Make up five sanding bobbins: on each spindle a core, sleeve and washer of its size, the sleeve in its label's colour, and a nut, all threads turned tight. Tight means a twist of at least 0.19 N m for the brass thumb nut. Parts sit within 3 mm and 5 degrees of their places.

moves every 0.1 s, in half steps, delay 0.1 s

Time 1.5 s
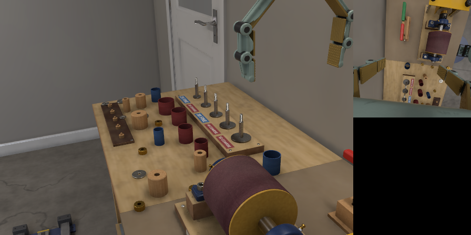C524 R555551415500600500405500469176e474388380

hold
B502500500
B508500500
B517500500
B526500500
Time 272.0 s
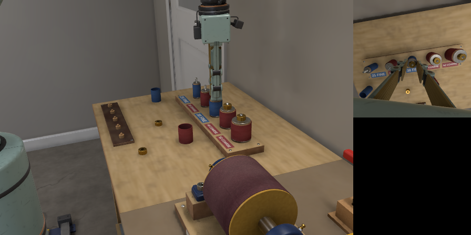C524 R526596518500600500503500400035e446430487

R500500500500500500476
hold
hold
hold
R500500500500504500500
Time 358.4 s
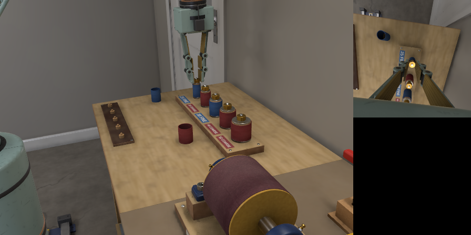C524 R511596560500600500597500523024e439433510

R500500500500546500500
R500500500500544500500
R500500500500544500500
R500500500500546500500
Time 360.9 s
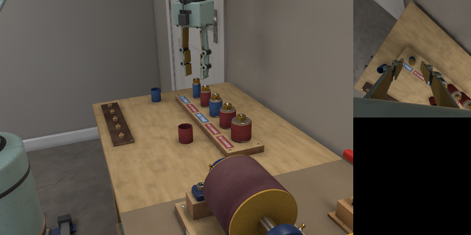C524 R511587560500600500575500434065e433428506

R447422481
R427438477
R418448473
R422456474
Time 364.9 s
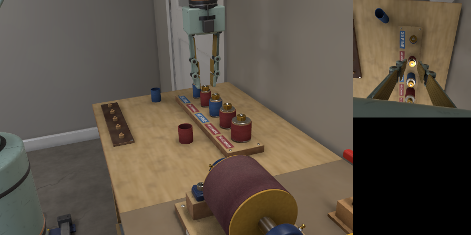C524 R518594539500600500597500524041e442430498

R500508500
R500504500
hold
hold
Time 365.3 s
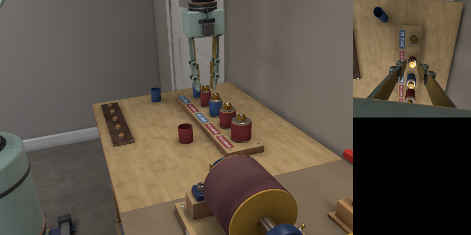C524 R518596539500600500597500524041e443431498

hold
R500500500500500500470
hold
hold
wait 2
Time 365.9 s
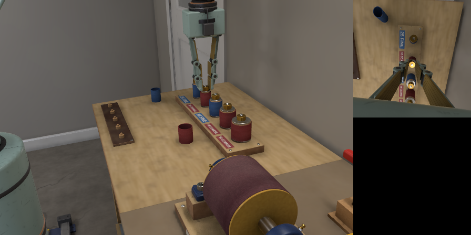C524 R519596539500600500597500524024e443431498

hold
R500500500500510500500
R500500500500528500500
R500500500500542500500
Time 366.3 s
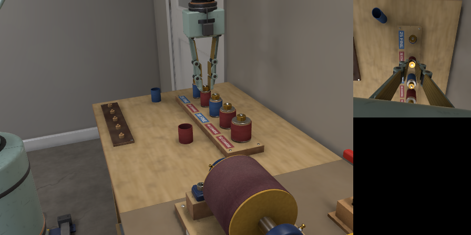C524 R519596539500600500599500514024e442431498

R500500500500546500500
R500498500500544500500
R500498500500544500500
R500500500500544500500
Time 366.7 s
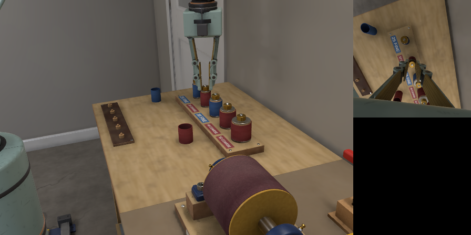C524 R519596539500600500598500481024e443431498

R500500500500544500500
R500500500500542500500
R500500500500538500500
R500500500500528500500
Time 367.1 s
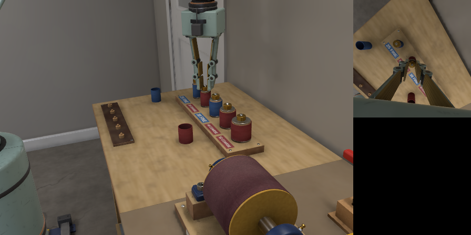C524 R519596539500600500587500451024e443431498

R500500500500514500500
hold
hold
R500500500500500500540
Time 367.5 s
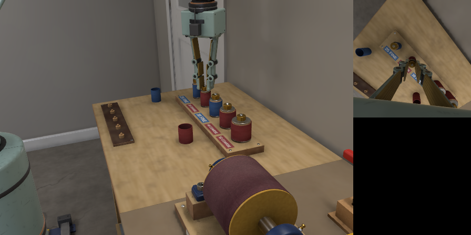C524 R519596539500600500584500446024e443431498

R500500500500500500540
R500500500500500500540
hold
hold
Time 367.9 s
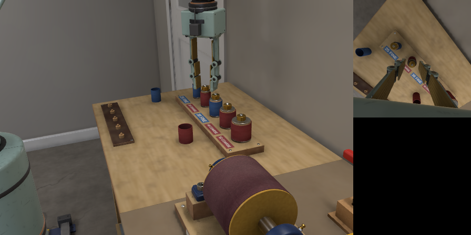C524 R519596539500600500584500446063e443431498

hold
R500496500
R500480500
R498458500
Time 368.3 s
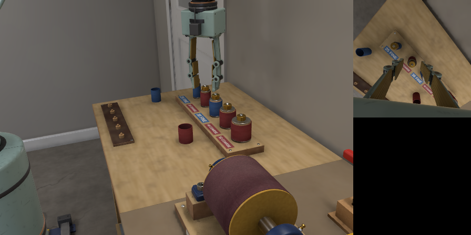C524 R519594539500600500584500446065e442430498

R492432498
R483416495
R460418486
R439430480
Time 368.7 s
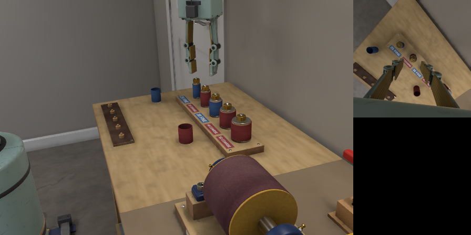C524 R514577537501600500584500446065e431422492

R421440476
R418448473
R427460477
R442470482
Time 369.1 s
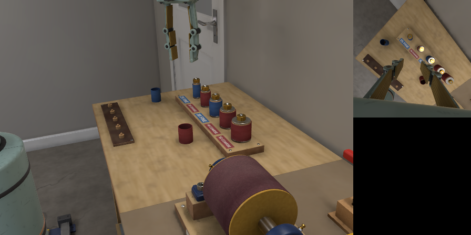C524 R498566532502600501584499446065e413412484

R463482489
R481490494
hold
hold
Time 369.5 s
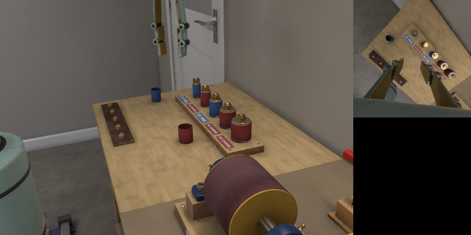C524 R492563530501600500584499446065e409410482

hold
hold
hold
hold
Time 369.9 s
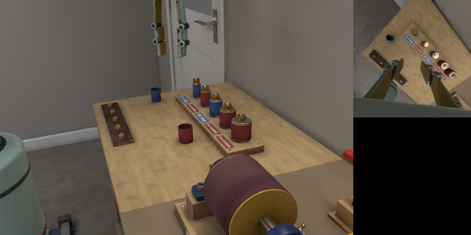C524 R492563530500600500584500446065e409410483

hold
hold
hold
hold
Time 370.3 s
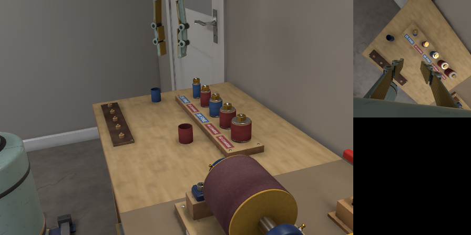C524 R492563530500600500584500446065e409410483

hold
hold
hold
hold
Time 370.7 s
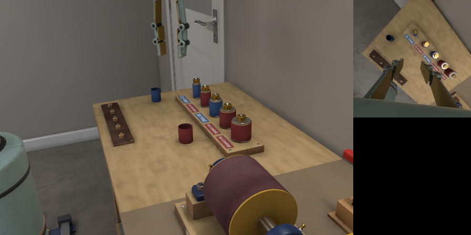C524 R492563530500600500584500446065e409410483

done
